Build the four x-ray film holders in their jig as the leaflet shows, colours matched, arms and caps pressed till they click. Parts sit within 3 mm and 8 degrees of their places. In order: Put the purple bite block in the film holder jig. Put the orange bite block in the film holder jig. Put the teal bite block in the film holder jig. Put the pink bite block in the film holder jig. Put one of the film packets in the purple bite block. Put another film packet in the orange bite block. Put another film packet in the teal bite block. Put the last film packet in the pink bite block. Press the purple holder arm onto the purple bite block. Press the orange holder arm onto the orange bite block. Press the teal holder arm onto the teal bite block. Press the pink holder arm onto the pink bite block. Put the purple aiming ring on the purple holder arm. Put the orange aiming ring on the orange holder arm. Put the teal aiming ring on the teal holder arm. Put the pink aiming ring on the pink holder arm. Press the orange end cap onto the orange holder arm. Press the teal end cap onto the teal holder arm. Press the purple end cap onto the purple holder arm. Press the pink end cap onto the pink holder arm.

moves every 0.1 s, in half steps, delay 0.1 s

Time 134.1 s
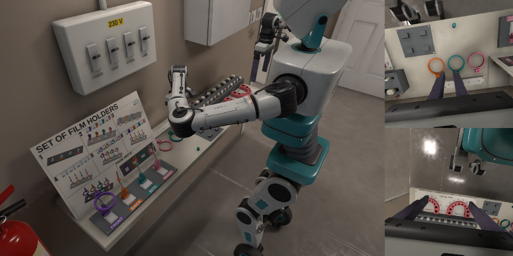C539 R589645537500600500441500419128e643593587 L489685490498600501441500419025e498624417

L502534552499500498500
L500530523
L499518505
hold
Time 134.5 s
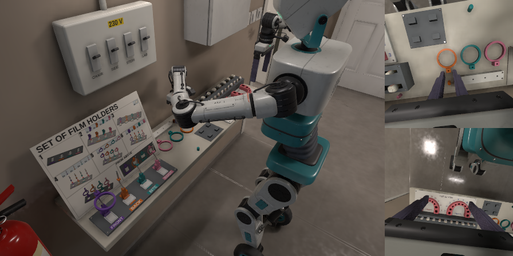C539 R589645537500600500441500419128e643593587 L490693500500600500441500419025e500626425

hold
hold
L500508500
L500518500
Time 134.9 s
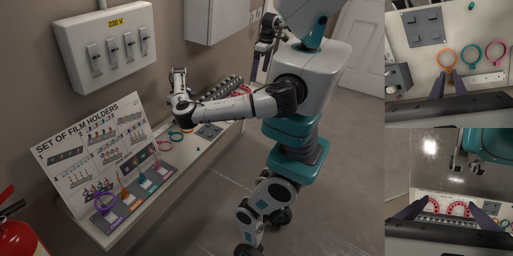C539 R589645537500600500441500419128e643593587 L489693500499600500441500419025e500627425

L500522500
L497518499
L497510499
L500504500
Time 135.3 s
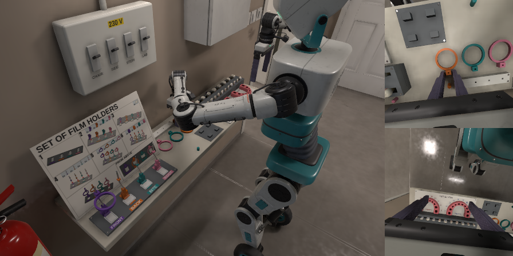C539 R589645537500600500441500419128e643593587 L489697500499600500441500419025e501628425

hold
L500500500500500500475
L500500500
hold
hold
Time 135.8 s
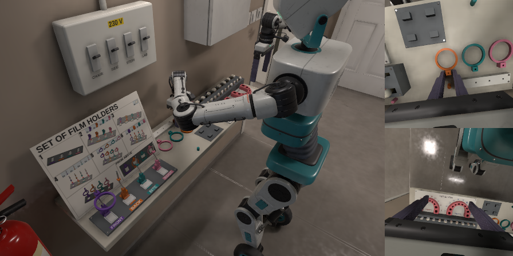C539 R589645537500600500441500419128e643593587 L489697500499600500441500419015e501628425

hold
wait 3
L499488498
L498474489
L498464462
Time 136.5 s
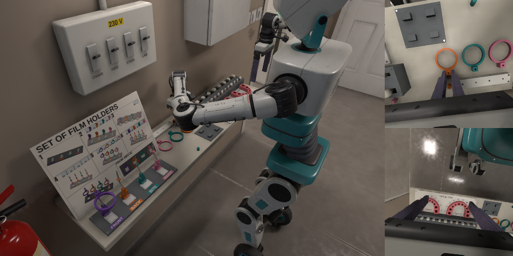C539 R589645537500600500441500419128e643593587 L489695499499600500441500419015e500627424

L498460432e486478432
L495456415
L495454408
L497454407
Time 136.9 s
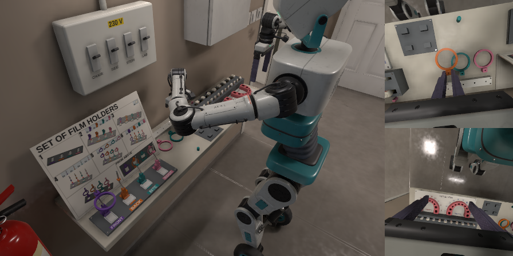C539 R589645537500600500441500419128e643593587 L489688487499600501441500419015e498624412

L495454408
L492454407
L488454408
L476452410
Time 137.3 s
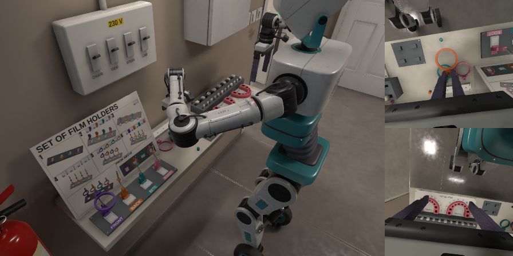C539 R589645537500600500441500419128e643593587 L487676464499600501441500420015e501617388

L465452416
L456452421
L449454423
L444454424
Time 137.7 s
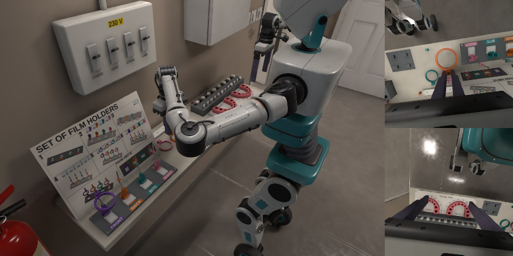C539 R589645537500600500441500419128e643593587 L479665446499600501441500420015e505611375

L444458424e518476467
L443466422e517476469
L441478419
L438488418
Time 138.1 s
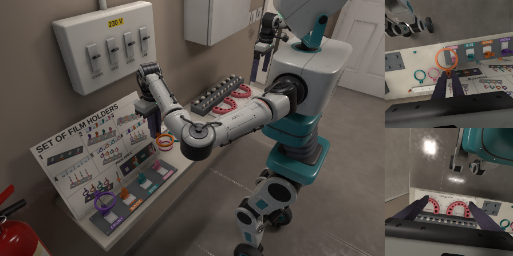C539 R589646537500600500441500419128e643593587 L467657429500600501441501420015e510606368

L437496419
L437500416498500501500
L437500416
L437500416
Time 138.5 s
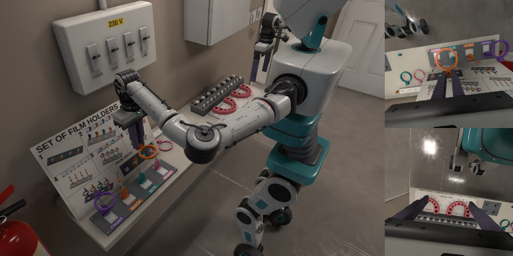C539 R589645537500600500441500419128e643593587 L453656411500600501441501420015e511606366

L439500420
L446504432
L458510448
L477516472
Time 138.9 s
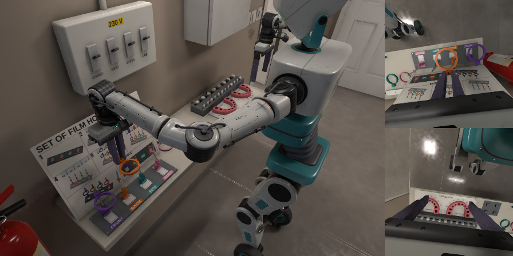C539 R589645537500600500441500419128e643593587 L441657394500600501441501420015e509606368

L492518491
hold
L500504500
hold
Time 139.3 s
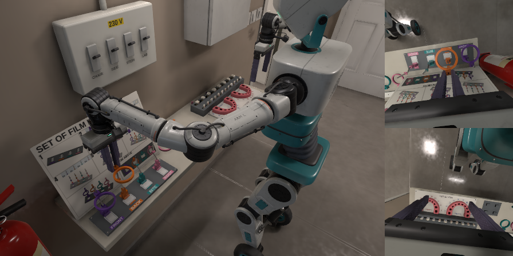C539 R589645537500600500441500419128e643593587 L439660392500600500441500420015e510606368

hold
L500504500
L500508500501500502500
L500512500
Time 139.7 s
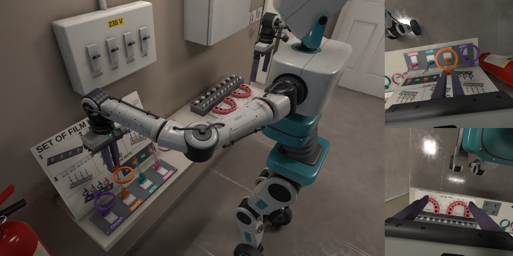C539 R589645537500600500441500419128e643593587 L439660392499600500441500420015e510606368

L502514499
L500516500
L500514500
L500508500
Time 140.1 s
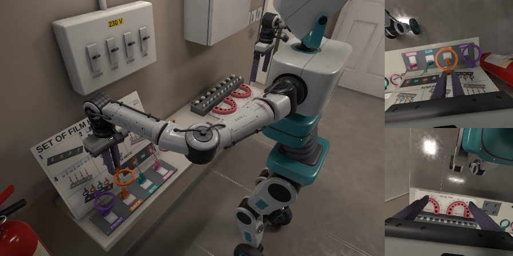C539 R589645537500600500441500419128e643593587 L439664392499600501441500420015e510607367

hold
hold
hold
L500510500
L500520500
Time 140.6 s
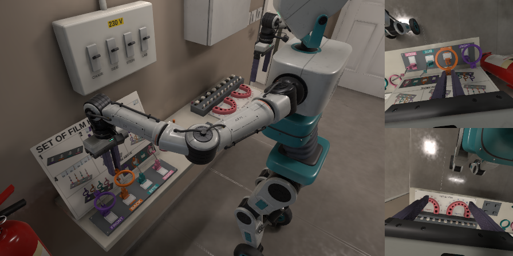C539 R589645537500600500441500419128e643593587 L439664392499600501441500420015e511607367

L500528500
L500528500
L500522500
L500514500
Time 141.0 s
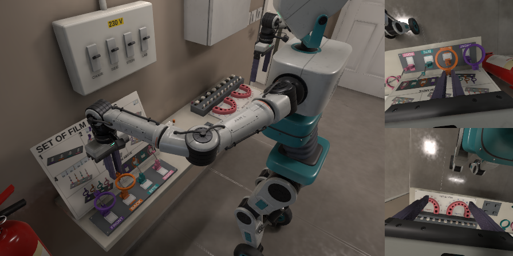C539 R589645537500600500441500419128e643593587 L439670392499600501441500420015e511608366

L500508500
L500502500
hold
hold
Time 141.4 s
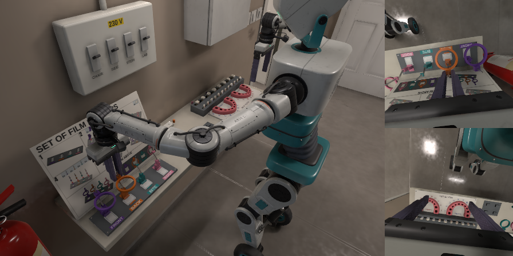C539 R589645537500600500441500419128e643593587 L439671392499600501441500420015e511609366

L500500500500500500510
hold
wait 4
L500492500
L500476500
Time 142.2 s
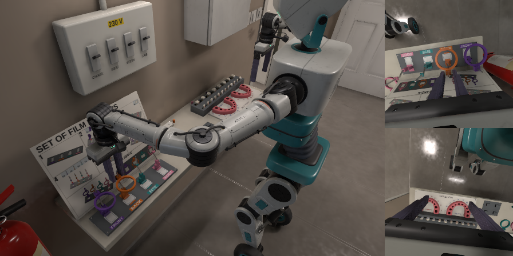C539 R589645537500600500441500419128e643593587 L440671392499600501441500420025e511609366

L502454503
L506432506e497480502
L521428525
L546444552
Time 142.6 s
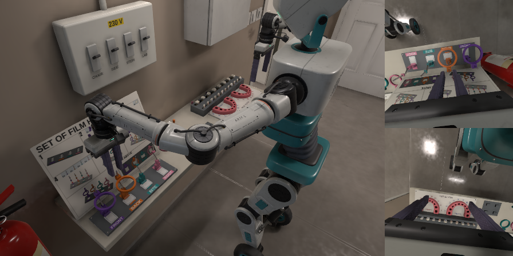C539 R589645537500600500441500419128e643593587 L440660393498600501441500419025e511605366

L565466571
L571482579
L574494584
L576502583
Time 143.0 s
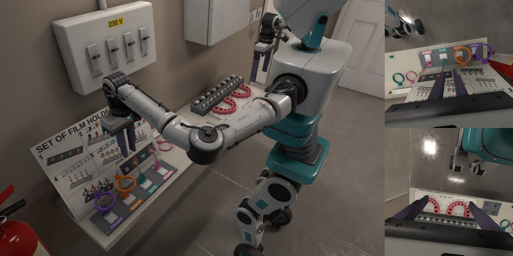C539 R589645537500600500441500419128e643593587 L454653408498600500441499420025e513605364

L575512581501500497500
L573522582
L571532582e487506517
L569542578
